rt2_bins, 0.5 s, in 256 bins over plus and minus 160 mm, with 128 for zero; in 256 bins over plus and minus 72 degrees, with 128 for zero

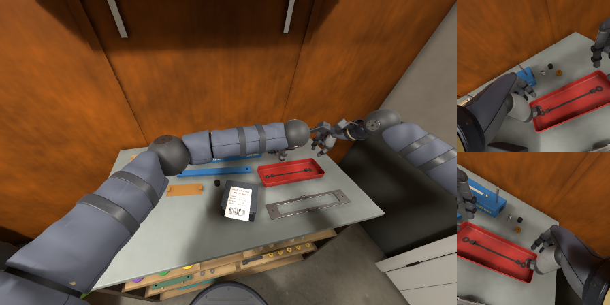R 592 -359 131, -3 16 -99, 99 16 -1, 12, tips 15 27 125, 15 66 126, 6 44 74, -10 40 66, -21 39 59. L 561 -196 130, 4 -19 -98, -97 -22 0, 12, tips 15 -28 124, 15 -66 126, 7 -44 74, -10 -40 66, -21 -39 60. Base. Head 0 43. Camera 133 -1 549, 73 0 -68, 0 -100 0

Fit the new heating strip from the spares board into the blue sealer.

0 128 128 151 128 128 128 223 128 128 128 128 128 128 128 128 128 128 128 128 128 128 128 127 128 151 128 128 128 223 128 128 128 128 128 128 128 128 128 128 128 128 128 128 128 128 128 128 128 128
